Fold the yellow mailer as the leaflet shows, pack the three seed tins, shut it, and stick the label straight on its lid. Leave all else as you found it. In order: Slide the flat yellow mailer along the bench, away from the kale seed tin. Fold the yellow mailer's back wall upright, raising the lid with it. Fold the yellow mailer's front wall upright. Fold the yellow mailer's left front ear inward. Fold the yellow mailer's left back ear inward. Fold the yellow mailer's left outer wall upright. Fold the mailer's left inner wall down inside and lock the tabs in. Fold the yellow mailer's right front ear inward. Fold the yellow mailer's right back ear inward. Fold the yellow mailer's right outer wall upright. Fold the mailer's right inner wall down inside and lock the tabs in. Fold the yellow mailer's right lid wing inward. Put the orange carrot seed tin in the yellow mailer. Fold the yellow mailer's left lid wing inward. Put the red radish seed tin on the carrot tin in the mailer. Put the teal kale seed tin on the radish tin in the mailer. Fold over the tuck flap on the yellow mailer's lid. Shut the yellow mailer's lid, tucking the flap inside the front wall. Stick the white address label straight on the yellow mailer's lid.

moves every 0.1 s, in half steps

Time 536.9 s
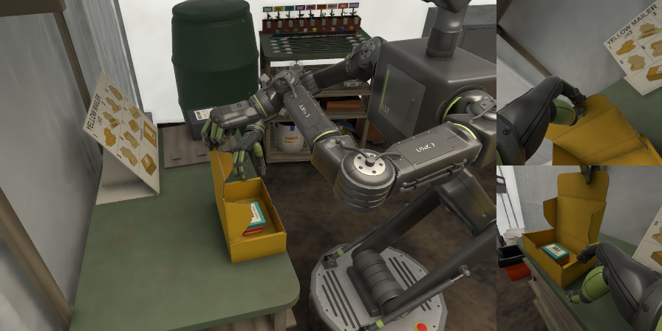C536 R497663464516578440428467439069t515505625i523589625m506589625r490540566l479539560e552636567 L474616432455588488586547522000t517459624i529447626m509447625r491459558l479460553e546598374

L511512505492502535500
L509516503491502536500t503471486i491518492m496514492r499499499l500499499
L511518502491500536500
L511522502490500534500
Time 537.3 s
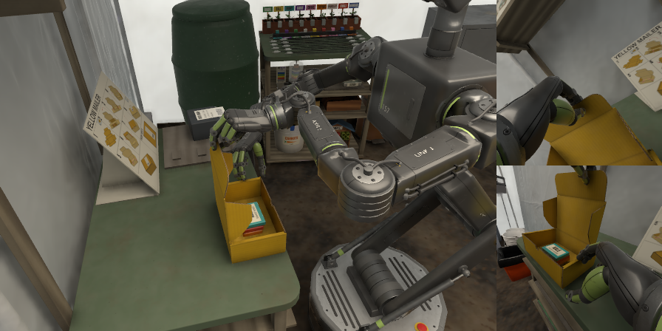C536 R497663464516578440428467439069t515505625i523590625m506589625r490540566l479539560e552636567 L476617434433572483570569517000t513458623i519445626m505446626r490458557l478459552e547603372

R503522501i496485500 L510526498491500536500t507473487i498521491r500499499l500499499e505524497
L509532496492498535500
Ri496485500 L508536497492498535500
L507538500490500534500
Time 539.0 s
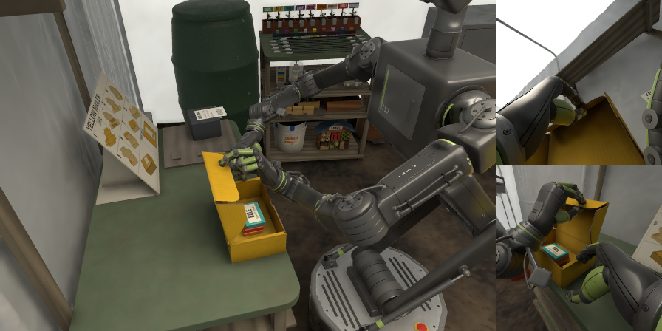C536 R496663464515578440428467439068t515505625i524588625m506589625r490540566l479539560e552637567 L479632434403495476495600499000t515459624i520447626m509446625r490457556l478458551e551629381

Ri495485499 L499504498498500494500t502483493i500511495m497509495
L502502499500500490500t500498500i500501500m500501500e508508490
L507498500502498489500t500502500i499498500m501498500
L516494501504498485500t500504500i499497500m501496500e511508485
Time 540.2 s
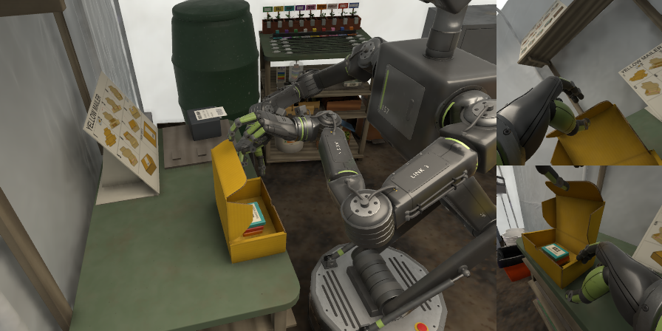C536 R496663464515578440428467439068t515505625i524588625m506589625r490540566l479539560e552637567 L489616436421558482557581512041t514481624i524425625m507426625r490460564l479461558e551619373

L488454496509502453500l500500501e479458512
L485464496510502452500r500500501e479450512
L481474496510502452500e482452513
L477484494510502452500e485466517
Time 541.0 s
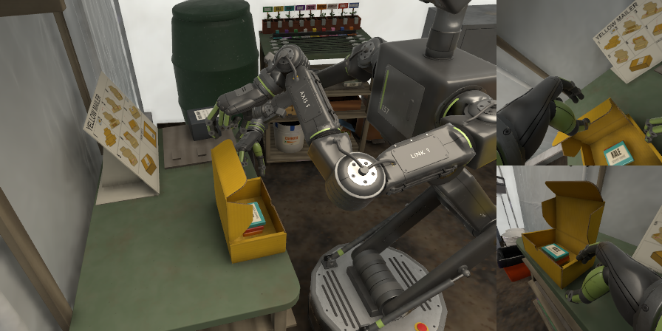C536 R496663464515578440428467439068t515505625i524588626m506589625r490540566l479539560e552637567 L481609435480598495596521518041t514481624i524426625m507426625r490460566l478461559e544601379

L470512492509500453500e490440517
Re496500498 L471514493510500454500e491446526
Ri495485499 L473512492509500457500e491460536
L476512490507500461500
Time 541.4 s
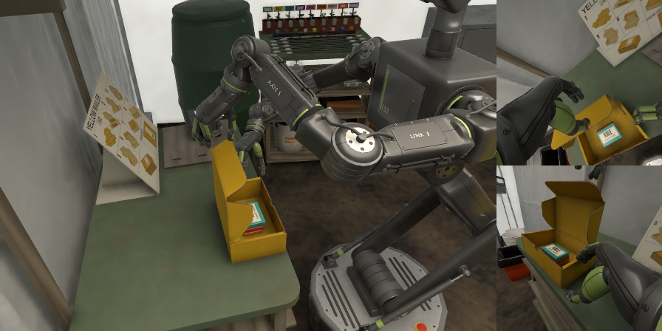C536 R496663464515578439428467439068t515505625i524588626m506589625r490540566l479539560e552636568 L476612434515599503597485518041t514481624i524426625m507426625r490460566l478461559e541590385

L483508493505498472500
L489506495505498482500
L495502496502500492500
hold
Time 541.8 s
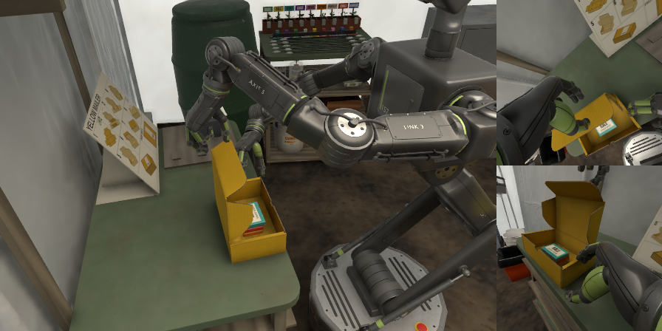C536 R496663464516578439428467439068t515505625i524588625m506589625r490540566l479539560e552636567 L474614433530595506593469518041t514481624i524426625m507426625r490460566l478461559e540587392

Ri495486500 L502498499500500500500
hold
L502504499
L503526498
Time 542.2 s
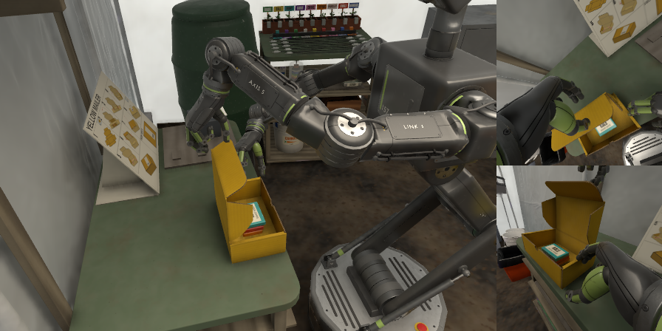C536 R496663464516578439428467439068t515505625i524588626m506589625r490540566l479539560e552636568 L474615433530595506593469518041t514481624i524426625m507426625r490460566l478461559e540587392

L505548497
Ri495486499 L513556498
L523552501
L533548506499500503500t501499500
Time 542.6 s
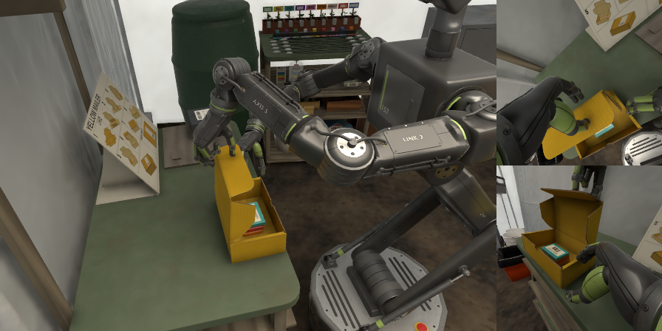C536 R496663464516578439428467439068t515505625i524588625m506589625r490540566l479539560e552636568 L478626434530595506593469518041t515482624i524426625m507426625r490460566l478461559e540595388

L539542507498500508500
L543538509497500514500
L543534509498500518500e515532463
L540534509495500525500t501498500e519528460
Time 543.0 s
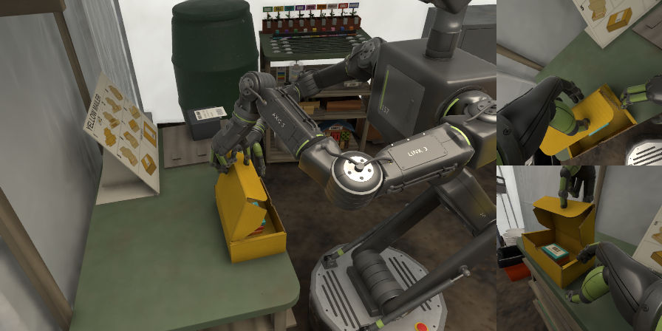C536 R496663464516578440428467439068t515505625i524588625m506589625r490540566l479539560e552636567 L486634436518598504596481519041t515482624i524426625m507426625r490460566l478461559e543603380

L539536507493498532500
L536540507493498536500
Ri495486500 L533542506493500536500
L531546506493500536500
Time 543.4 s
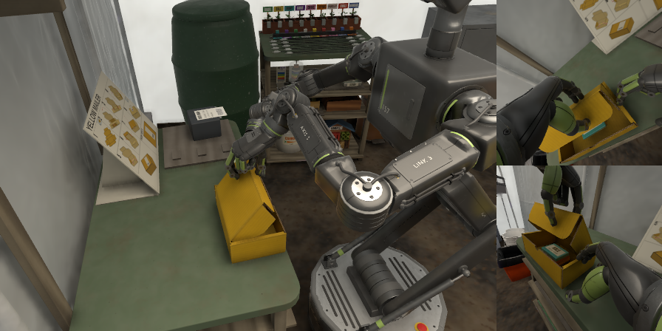C536 R496663464515578440428467439068t515505625i523589625m506589625r490540566l479539560e552636567 L493642438492600498598508519042t515482624i524425625m507426625r490460566l478461559e548610373

L526550506493500536500t501497500
L522550504493500536500t501497500
Ri496485500 L518548502493500536500t501493499i500502500m500502500r500499499
L514540503494500531500t501490499i500503500m500503500r500500497l501500498
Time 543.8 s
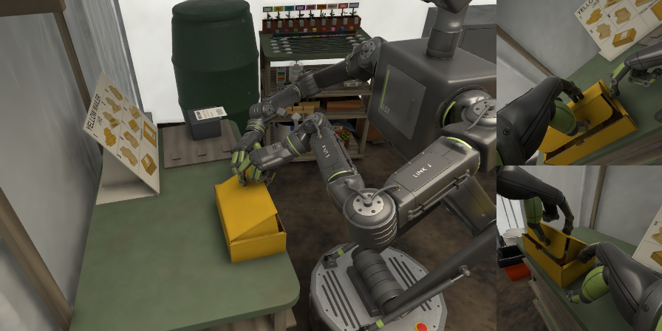C536 R497663464515578440428467439069t515505625i523589625m506589625r490540566l479539560e552636567 L498651439466594493592535518043t515484625i524426625m507425625r490460565l478461559e551619371

L508530502496500522500e506518501
L503518501498500511500r500500497l501500497
Lm500504499r500500497
Ll500500498
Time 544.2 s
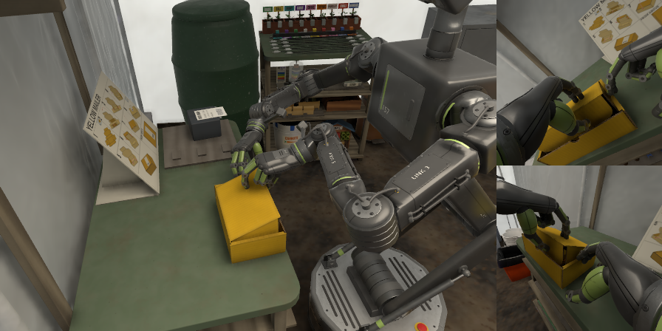C536 R497663464515578440428467439069t515505625i523589626m506589625r490540566l479539560e552637568 L499653439458591492589542517042t515483625i524426625m506425625r490460561l479460555e552621371

Lr500499497l500500498
L496504498t501494499i500502499m500503499r500499499
Ri497485499 L499504496501500494500t500498500i500501500m500501500r500500501l500500501
L502504492500500490500t500501500i500499500m500499500
L505504489501498487500t500503500i500497500m500497500
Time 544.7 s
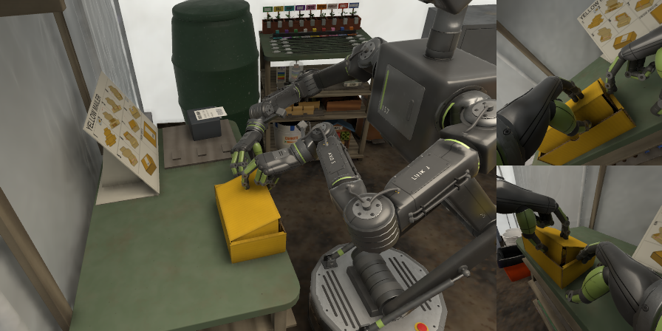C536 R496664464515578440428467439068t515505625i524589625m506589625r490540566l479539560e552637568 L500654439461592493590539517047t515486625i524424625m507423625r491460561l479460555e553621371

L506504488501498487500t499503500i500496500m500496500
L506504488502500489500t499512500i499486500m499487500r500500502l500500502
L508504490501500487500t500510500i499486500m499487500
L505504494502500479500t500506499i499488499m499489499r499500503
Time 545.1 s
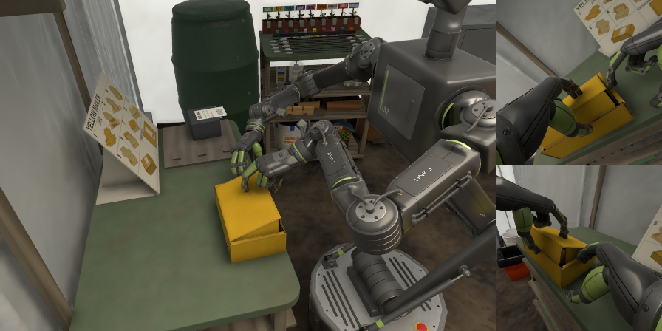C536 R496664464515578440428467439068t515505625i524588625m506589625r490540566l479539560e552637568 L502655437469595494593531518069t515495625i524411626m506410625r491460563l479461557e553621369

Ri495485500 L503500498505500472500i499494499m500498500l500500502
L504500499506500469500m500503500r500500502
L504504499505500465500i500501500r500500502
L504506499505500462500i501504501m500507501e492488506
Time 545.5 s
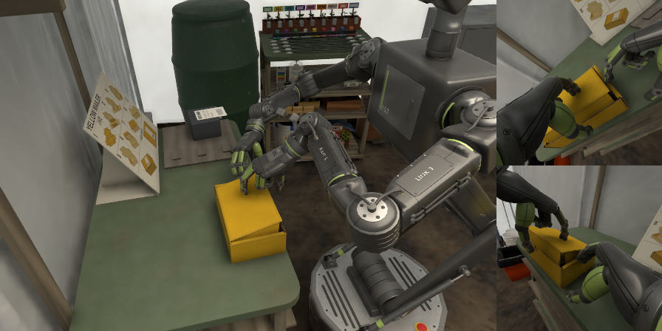C536 R496663464515578440428467439068t515505625i524588625m506589625r490540566l479539560e552636568 L503655437491600498598509519076t515496624i523405625m506405625r490460565l478461559e552620370

R506520501 L502506499507500464500i501505501m500508501
R507508500 L502506499507500471500m500508500
R507494503i495485499 L502508499505500479500i500502500m500506500
R508474512 L502512499503500486500
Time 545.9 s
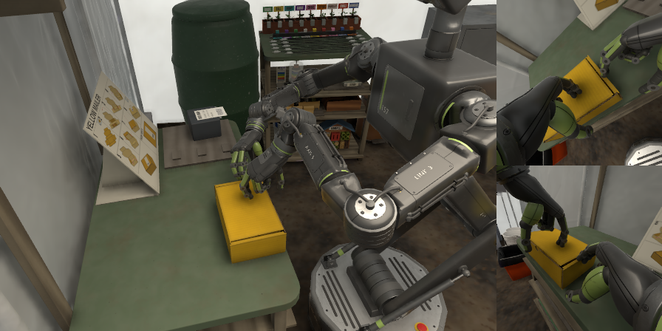C536 R497663464517579441428469438067t515505625i521585626m506589625r490540566l479539560e551636568 L504656437513599502597487519070t515496624i524410625m506412625r490460566l478461559e551618371

R508456522i498490499 L503512501500500490500i500501500
R506446523i503509501 L504508499501500494500m500499500
R506456520i504513501 L504508499i500502500m500497500
R505476511i504511500
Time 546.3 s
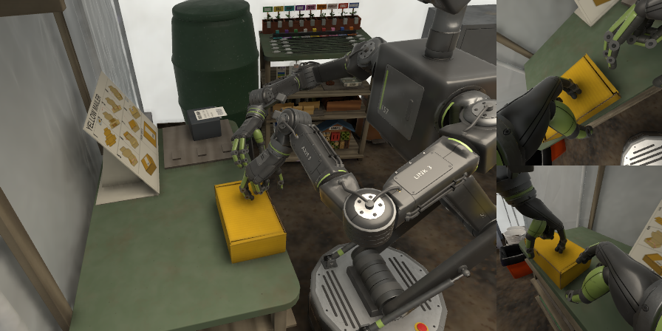C536 R498654469518580442427471438066t515505625i522583626m506589625r490540566l479539560e552630572 L504657438516599503597484519070t515496624i523409625m506413625r490460566l478461559e551619371

R502492503
Lm500497500
Ri500501500 Li501503501
Lm500496500
Rt500498500i499503501m500494499 Li501504501
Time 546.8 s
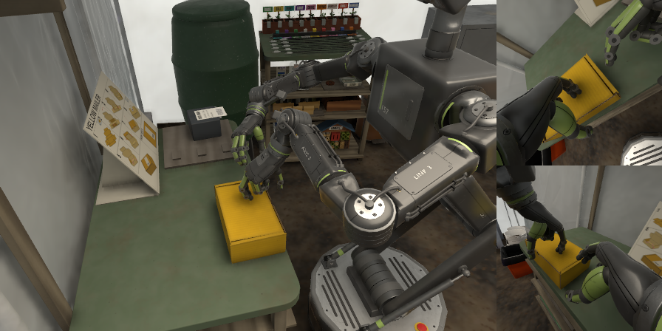C536 R498653470518580442427471437068t515505625i524588625m506589625r490540566l479539560e552630572 L504657438516599503597484519071t515496624i523410625m506411625r490460566l478461559e551619371

Rt499493501i496509501m499478490 Li502504501
Rt500487500i494512500m499459469 Lm501498501
Rt500486498i494513497m500466459
Rt500490498i495508498m501481463
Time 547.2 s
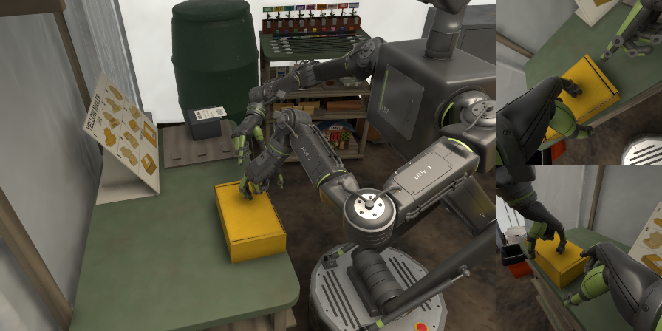C536 R498653470518580442428471437068t515491624i517603625m505547588r490540566l479539560e552630572 L504657437516599503597484519070t515496624i524411626m507410625r490460566l478461559e551619371

Li501503500
Rm500499492
Rm500499497 Li500503500
hold
Li499501500m500499501
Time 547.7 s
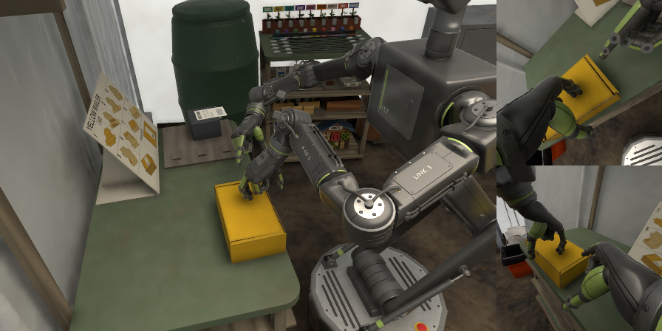C536 R498653470518580442427471437072t515488623i515606623m506543574r490540566l479539560e552630572 L504657438516599503597484519069t515496624i525413626m506410625r490460566l478461559e551618371

hold
R502496503498502501500t500513502i500485502 L504500499t500493501i499504500m500508501
R501494519497506507500t500517502i500482502 L505476497m500510500
R501494536496514515500t500514501i500485501 L505454489499506498500i500504500m500510500
R500490553493520522500t500509500i500488500 L501450470498520501500t500497500i500504500
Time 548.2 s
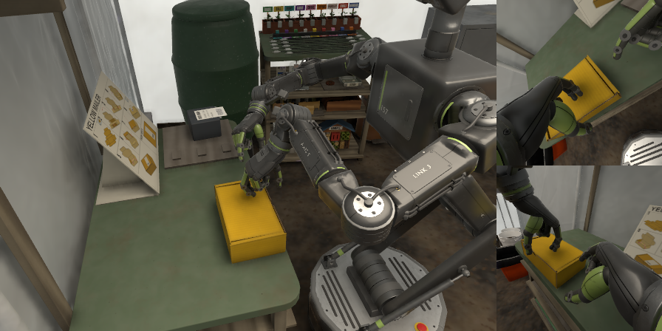C536 R497652474510579440426466442048t515503625i515589625m506543574r490540566l479539560e556627577 L504652437517598502597483517057t515490625i524417626m506419625r490460566l478461559e550616371

R502488562493524525500t500509499i500488500 L501464453497530502500i500504500
R500488563493526525500t500511500i500488500 L500478444495534503500t500498500
R501490560493524525500t500511500i500493500 L500488447496534501500t500501500i500500499
R502492552493520522500t500510500i500495500 L497494453496530501500t500495499i500503499m500503499r500500499e528486459
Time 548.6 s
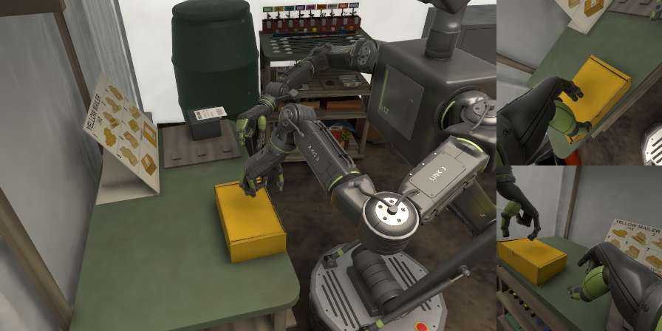C536 R495650488484575436424449459029t515515625i515575626m506543574r490540566l479539560e569617587 L504647426516599495598484494053t515488625i524420625m506421625r490460566l478461559e556613361

R502494545494516519500t500500499i500496499 L497496461497526502500t500501500i500501500m501500500r500499500
R500496549494516519500t501510498i501484497m500500498r500500498l500500498 L498496462497524502500t500495499i500503500m500502499r500500499
R498498564494520523500t500503499i500496499m500501500r500500499l500500499 L499494457497528502500t500499500i500499500m500499500r500500501
R497500580494522526500t501514498i501489498m500500498r500500498l500500498 L497492451497532502500t500499500
